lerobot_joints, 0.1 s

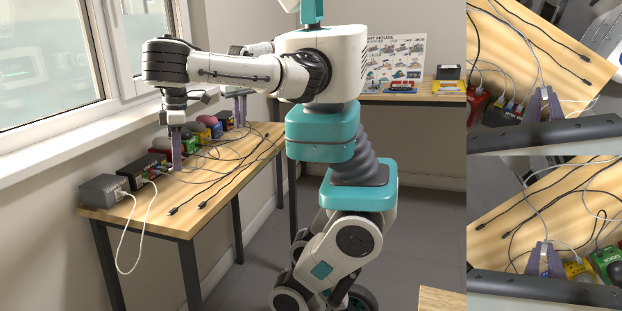R joints 90 45 -87 124 -94 96 -61, 383 -176 80, 9 -8 -99, 65 76 -1, 15. L joints 113 51 -114 119 93 -79 98, 417 232 79, 10 6 -99, -55 84 0, 15. Torso joints 299. Base. Camera -148 1071 471, 39 -85 -36, -92 -38 -9
{"right_j1.pos": 89.6, "right_j2.pos": 44.7, "right_j3.pos": -86.8, "right_j4.pos": 123.8, "right_j5.pos": -94.5, "right_j6.pos": 96.3, "right_j7.pos": -60.5, "right_grip.pos": 12, "left_j1.pos": 112.6, "left_j2.pos": 51.4, "left_j3.pos": -114.1, "left_j4.pos": 119.3, "left_j5.pos": 92.7, "left_j6.pos": -78.8, "left_j7.pos": 98.5, "left_grip.pos": 12, "t1.pos": 298.5, "forward.pos": 0.0, "left.pos": 0.0, "turn_left.pos": 0.0}

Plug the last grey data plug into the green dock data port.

{"right_j1.pos": 89.4, "right_j2.pos": 36.7, "right_j3.pos": -86.9, "right_j4.pos": 117.7, "right_j5.pos": -95.5, "right_j6.pos": 95.4, "right_j7.pos": -67.6, "right_grip.pos": 0, "left_j1.pos": 111.7, "left_j2.pos": 50.5, "left_j3.pos": -113.8, "left_j4.pos": 115.8, "left_j5.pos": 92.8, "left_j6.pos": -77.6, "left_j7.pos": 87.2, "left_grip.pos": 0, "t1.pos": 298.4, "forward.pos": -0.2, "left.pos": 0.0, "turn_left.pos": 0.0}
